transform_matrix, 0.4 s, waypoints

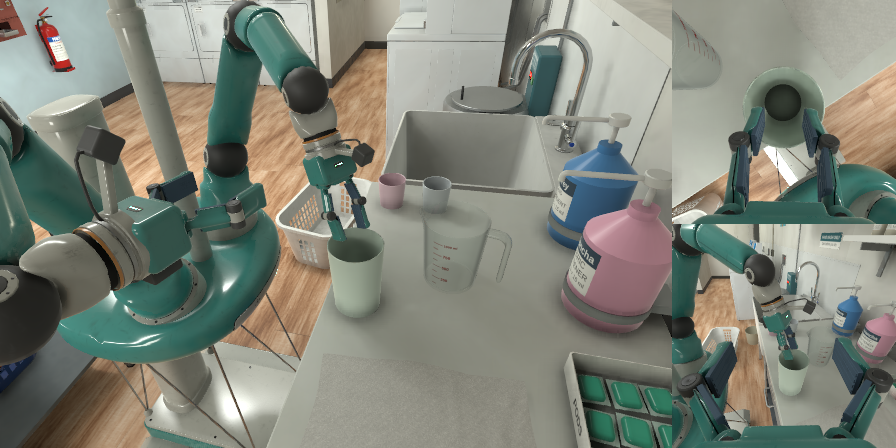R 370 -294 362, 27 96 -7, 96 -26 10, 96. L 458 -93 172, 34 -24 -91, -59 -81 0, 40. Camera 611 -653 600, -24 77 -59, 96 26 -5
right matrix: -0.076 0.960 0.268 0.370 0.094 -0.260 0.961 -0.294 0.993 0.098 -0.071 0.362; gripper: 0.096
left matrix: 0.737 -0.586 0.336 0.458 -0.533 -0.811 -0.243 -0.093 0.415 0.000 -0.910 0.172; gripper: 0.040

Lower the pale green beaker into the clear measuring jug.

right matrix: -0.076 0.960 0.268 0.370 0.094 -0.260 0.961 -0.295 0.993 0.098 -0.070 0.362
left matrix: 0.738 -0.585 0.336 0.469 -0.532 -0.811 -0.244 -0.100 0.415 0.001 -0.910 0.135
